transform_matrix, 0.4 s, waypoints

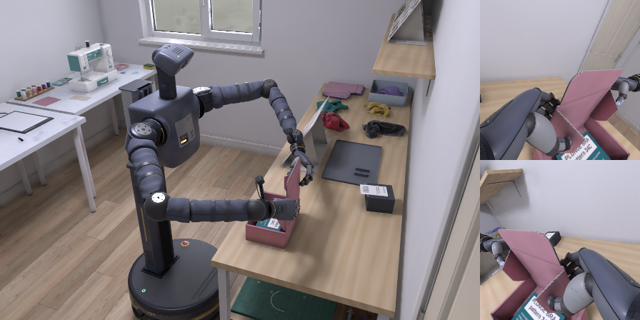R 609 -101 188, -28 76 -59, 92 39 6, 43, tips 14 14 124, 21 78 125, 4 66 125, -12 67 122, -27 71 109. L 591 82 187, -12 -80 -59, -98 20 -6, 43, tips 13 -14 124, 21 -78 125, 4 -66 125, -12 -67 122, -27 -68 109. Base. Camera 995 -1277 1085, -38 78 -50, 90 43 -1
right matrix: -0.276 0.920 -0.278 0.609 0.524 0.386 0.759 -0.101 0.806 0.064 -0.588 0.188; gripper: 0.043; thumb: 0.014 0.014 0.124; index: 0.021 0.078 0.125; middle: 0.004 0.066 0.125; ring: -0.012 0.067 0.122; little: -0.027 0.071 0.109
left matrix: -0.167 -0.978 -0.125 0.591 -0.569 0.199 -0.798 0.082 0.805 -0.062 -0.590 0.187; gripper: 0.043; thumb: 0.013 -0.014 0.124; index: 0.021 -0.078 0.125; middle: 0.004 -0.066 0.125; ring: -0.012 -0.067 0.122; little: -0.027 -0.068 0.109
base: 0.000 0.000 0.000

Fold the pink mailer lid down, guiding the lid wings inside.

right matrix: -0.252 0.936 -0.246 0.613 0.533 0.347 0.772 -0.099 0.808 0.064 -0.586 0.188; gripper: 0.036; thumb: 0.015 0.020 0.124; index: 0.021 0.076 0.125; middle: 0.004 0.064 0.125; ring: -0.012 0.066 0.122; little: -0.028 0.068 0.108
left matrix: -0.147 -0.984 -0.097 0.595 -0.575 0.165 -0.802 0.080 0.805 -0.062 -0.590 0.187; gripper: 0.034; thumb: 0.015 -0.023 0.123; index: 0.021 -0.075 0.125; middle: 0.004 -0.063 0.124; ring: -0.012 -0.066 0.122; little: -0.028 -0.068 0.109
